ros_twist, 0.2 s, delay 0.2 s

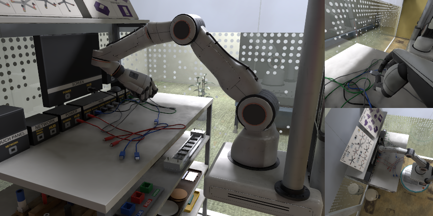R 604 -236 71, 9 -52 -85, -98 -18 1, 3, tips 25 50 154, 26 84 156, 9 64 89, -14 61 79, -31 59 72. Base. Camera 2 884 415, 39 -87 -30, -91 -41 -1

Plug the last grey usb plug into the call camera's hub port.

twist: {linear: {x: 0.015, y: -0.118, z: 0.020}, angular: {x: 0.00, y: 0.00, z: 0.32}}
gripper: {position: 0.000}
thumb: {thumb_x: 0.000, thumb_y: 0.000, thumb_z: 0.000}
index: {index_x: 0.000, index_y: 0.000, index_z: 0.000}
middle: {middle_x: 0.000, middle_y: 0.000, middle_z: 0.000}
ring: {ring_x: 0.000, ring_y: 0.000, ring_z: 0.000}
little: {little_x: 0.000, little_y: 0.000, little_z: 0.000}
cmd_vel: {linear: {x: 0.000, y: 0.000}, angular: {z: 0.00}}
